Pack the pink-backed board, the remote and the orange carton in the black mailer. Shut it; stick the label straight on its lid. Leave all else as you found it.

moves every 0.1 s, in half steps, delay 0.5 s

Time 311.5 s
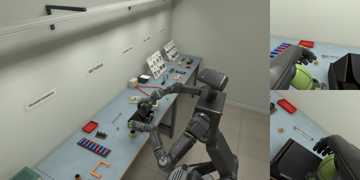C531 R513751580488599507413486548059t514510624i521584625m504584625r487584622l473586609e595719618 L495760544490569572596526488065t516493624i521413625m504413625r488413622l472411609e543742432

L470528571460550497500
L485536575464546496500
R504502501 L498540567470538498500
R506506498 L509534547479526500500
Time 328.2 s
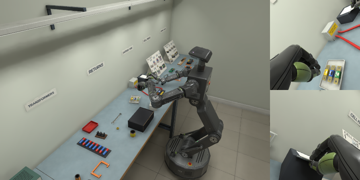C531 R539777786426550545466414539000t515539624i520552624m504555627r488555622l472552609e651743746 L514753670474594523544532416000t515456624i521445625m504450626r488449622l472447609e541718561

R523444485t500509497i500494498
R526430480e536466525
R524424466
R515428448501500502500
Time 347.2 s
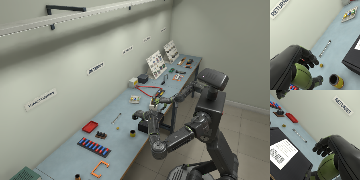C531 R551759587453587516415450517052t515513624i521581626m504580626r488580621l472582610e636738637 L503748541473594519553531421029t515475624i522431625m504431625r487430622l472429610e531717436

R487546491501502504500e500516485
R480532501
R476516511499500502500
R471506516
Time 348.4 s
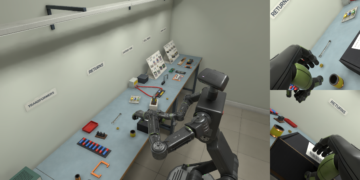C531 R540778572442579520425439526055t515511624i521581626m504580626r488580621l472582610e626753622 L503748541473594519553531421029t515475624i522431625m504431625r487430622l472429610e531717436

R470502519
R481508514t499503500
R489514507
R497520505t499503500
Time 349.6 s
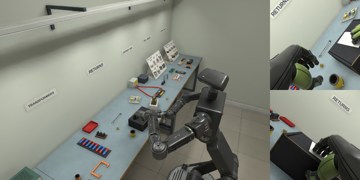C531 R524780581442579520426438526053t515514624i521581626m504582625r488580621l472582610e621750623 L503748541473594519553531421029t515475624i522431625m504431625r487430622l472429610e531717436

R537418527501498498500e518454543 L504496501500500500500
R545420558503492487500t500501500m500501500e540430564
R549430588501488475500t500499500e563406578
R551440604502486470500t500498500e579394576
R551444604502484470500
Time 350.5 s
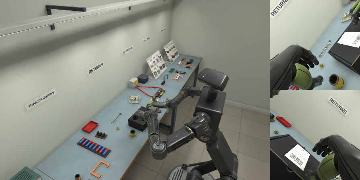C531 R534760596451585518417448520050t515515624i521580626m504581625r488580621l472582610e634729640 L503748541473595519553531421029t515475624i522431625m504431625r487430622l472429610e531717436

R512488522
hold
R502498499
R502498499500500500500
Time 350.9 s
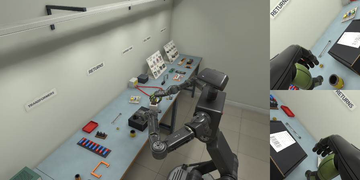C531 R544750616467593515407465511052t515514624i521580626m504581625r488580621l472582610e650713646 L503748541473595519553531421029t515475624i522431625m504431625r487430622l472429610e531717436

hold
hold
hold
hold
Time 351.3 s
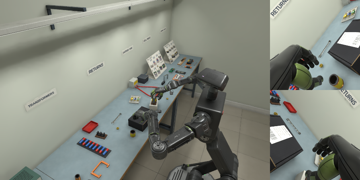C531 R546748620471595514405469509052t515514624i521580626m504581625r488580621l472582610e651711647 L503748541473595519553531421029t515475624i522431625m504431625r487430622l472429610e531717436

hold
hold
hold
hold
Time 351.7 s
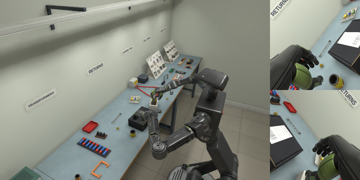C531 R546748620471595514405469509052t515514624i521580626m504581625r488580621l472582610e652711647 L503748541473595519553531421029t515475624i522431625m504431625r487430622l472429610e531717436

hold
hold
hold
hold
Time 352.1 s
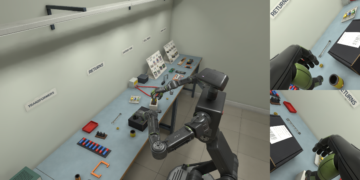C531 R546748620471595514405469509052t515514624i521580626m504581625r488580621l472582610e652711647 L503748541473595519553531421029t515475624i522431625m504431625r487430622l472429610e531717436

done
